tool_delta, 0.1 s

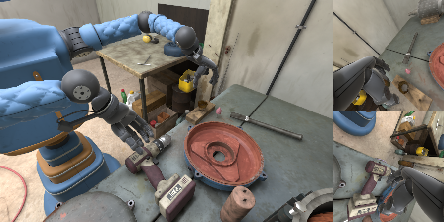R -71 366 288, 63 65 -43, -1 56 83, 61, tips 17 8 124, 27 86 125, 6 86 125, -16 86 121. L 170 346 611, -1 100 0, -92 -1 -38, 72, tips 17 -3 123, 28 -91 124, 6 -91 125, -13 -40 67. Camera 1352, 1 64 77, 100 -1 0

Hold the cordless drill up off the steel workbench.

R503512518500519538501t500500500i500500500m500499500r500500500 L505493534501500495501t500500500i500500500m500500500r500500500
